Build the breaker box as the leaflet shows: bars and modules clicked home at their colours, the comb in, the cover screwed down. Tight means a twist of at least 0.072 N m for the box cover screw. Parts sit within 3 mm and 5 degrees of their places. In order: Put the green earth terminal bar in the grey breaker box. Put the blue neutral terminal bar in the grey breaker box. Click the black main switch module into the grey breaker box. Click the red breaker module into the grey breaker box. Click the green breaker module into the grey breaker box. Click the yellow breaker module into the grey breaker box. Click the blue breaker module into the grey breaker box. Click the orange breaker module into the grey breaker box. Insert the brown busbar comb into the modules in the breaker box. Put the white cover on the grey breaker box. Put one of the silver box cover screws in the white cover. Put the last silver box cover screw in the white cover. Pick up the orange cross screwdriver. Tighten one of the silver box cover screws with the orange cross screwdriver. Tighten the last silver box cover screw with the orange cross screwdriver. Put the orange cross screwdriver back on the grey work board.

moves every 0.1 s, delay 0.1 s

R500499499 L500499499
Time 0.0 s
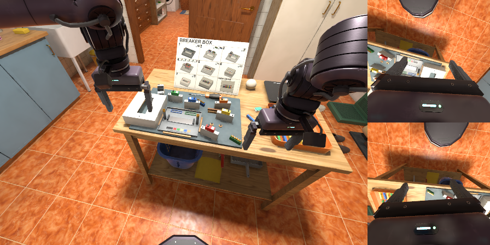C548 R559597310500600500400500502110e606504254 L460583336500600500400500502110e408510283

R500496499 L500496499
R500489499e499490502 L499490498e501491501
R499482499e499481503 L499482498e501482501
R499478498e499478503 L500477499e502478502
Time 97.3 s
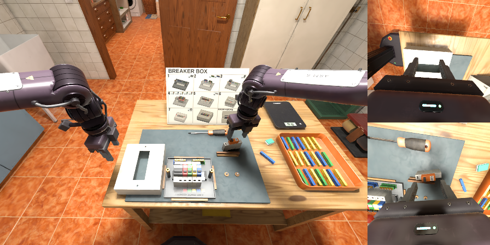C548 R558639350500600500598500519060e597538293 L437625325500600500503500600054e386531276

hold
hold
R500499499
hold
hold
R500499499
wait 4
L499499499
hold
hold
hold
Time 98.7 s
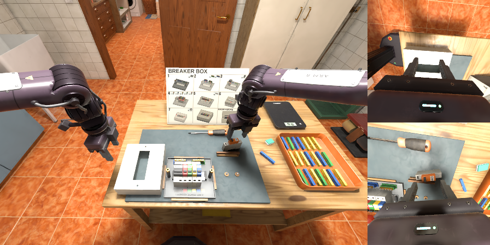C548 R558639350500600500598500519060e597538293 L436625325500600500503500600054e386531276

R500502499
R500506499500499500500
R500511499
R501515499
R501517499500499500500e497513505
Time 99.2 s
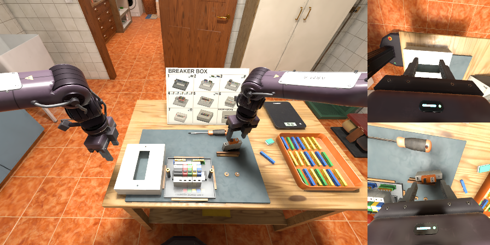C548 R558644350500600500598500520060e596540294 L436625325500600500503500600054e386531276

R500517500e498518505
R500512500e498514504
R501507499
R501503499
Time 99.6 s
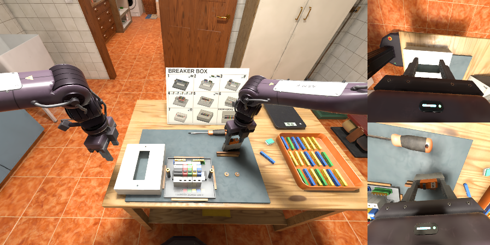C548 R558649351500600500598500520060e596546295 L436625325500600500503500600054e386531276

hold
hold
R500499499500499500460
R500499499500499500460
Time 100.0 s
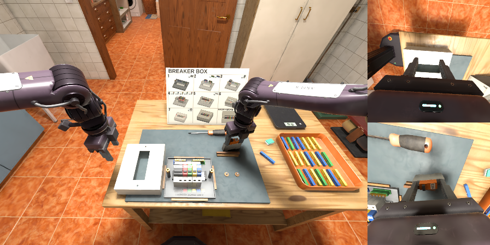C548 R558650351500600500598500521060e596546296 L436625325500600500503500600054e386531276

R500499499500500500460
hold
R500499498500500500460
R500499498500500500460
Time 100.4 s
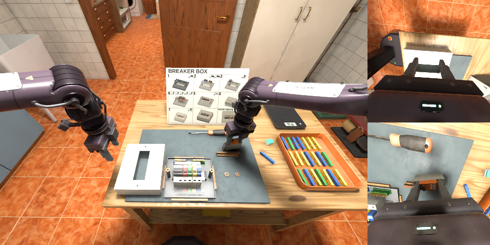C548 R558650351500600500598500521042e596546296 L436625325500600500503500600054e386531276

R500499499500500500490
R500499499500500500490
R500500499500500500490
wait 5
R500494498
R499486497501498500500
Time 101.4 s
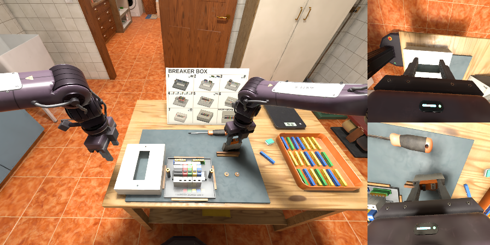C548 R558650351500600499598500521042e596545296 L436625325500600500503500600054e386531276

R495474494501494500500
R490467488500489500500
R482467480500480500500
R474473473500471500500
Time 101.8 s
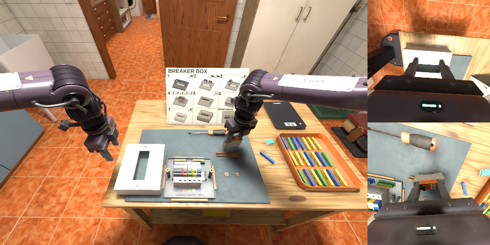C548 R555638347500600501594500534042e598538292 L436625325500600500503500600054e386531276

R468478468499465500500
R465481466499462500500 L500500499
R465483465500462500500e488482501
R466486464500462500500
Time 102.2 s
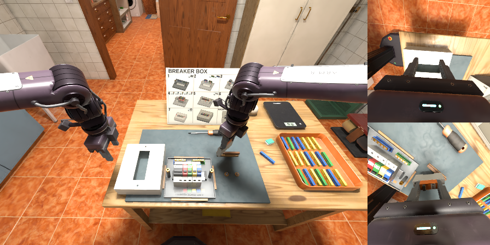C548 R540629333500600500563500578042e595531292 L436626325500600500503500600054e386531276

R467491465499463500500
R470499468499466500500
R476510475500473501500
R484520483500482501500
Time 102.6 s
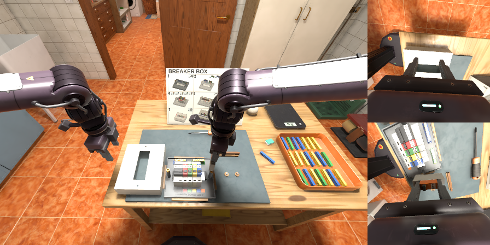C548 R525628319500600500510500600042e589528295 L436626325500600500503500600054e386531276

R493526491500491500500
R499529496
R501523498
R501514499e496506504
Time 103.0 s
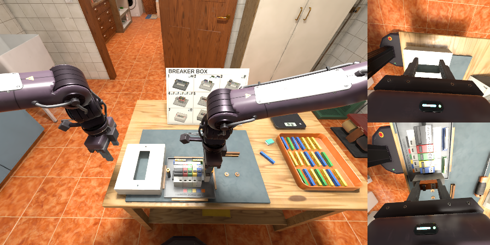C548 R523639316501600500502500600042e585534298 L436626325500600500503500600054e386531276

R501506499
hold
hold
hold
